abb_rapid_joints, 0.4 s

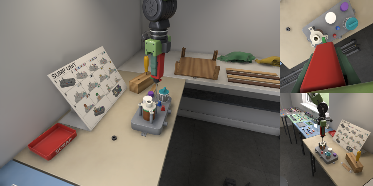R joints 2 32 116 0 32 -7, 743 -28 257, 0 0 -100, 8 -100 0, 41. Torso joints 761. Camera 387 480 546, 56 -63 -53, -75 -66 -2
MoveAbsJ [2.3,31.6,116.4,-0.4,32.0,-6.5], vmax, fine, tool0;
g_MoveTo 41.4;
Set_torso [761.2];

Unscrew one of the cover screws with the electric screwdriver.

MoveAbsJ [2.3,32.6,117.1,-0.4,30.4,-6.5], vmax, fine, tool0;
g_MoveTo 31.8;
